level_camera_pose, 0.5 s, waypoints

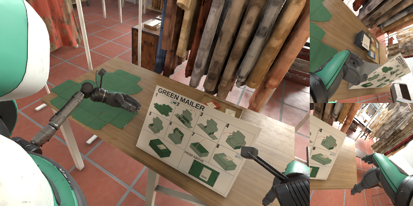R 359 449 209, 17 98 12, 78 -20 59, 96, tips 15 -12 123, 21 106 124, 4 106 125, -13 107 122, -28 104 102. L -45 561 602, 84 16 -51, -39 -47 -79, 34, tips 15 -22 124, 21 -71 126, 4 -71 125, -12 -72 122, -28 -74 109. Base. Camera 714, 5 66 75, 100 -7 0
R590612302517598512578480559096t500500500i500500500m500500500r500500500l500500500 L489640401584516449461453421034t500500500i500500500m500500500r500500500l500500500 B500500500

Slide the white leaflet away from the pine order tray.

L506641391586510451461451422033i500501500
